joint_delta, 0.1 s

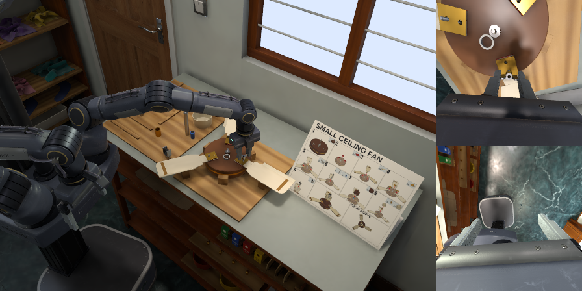R joints -4 7 15 90 -21 90 20, 395 -207 400, 0 0 -100, 0 -100 0, 110. L joints -3 65 -55 51 31 71 108, 616 395 118, 0 1 -100, 64 77 0, 32. Torso joints 577. Base. Camera 948 -627 1201, -29 66 -69, 92 39 -1

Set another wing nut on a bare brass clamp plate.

R500500500500500500500500 L496504498508498489501468 B500500500
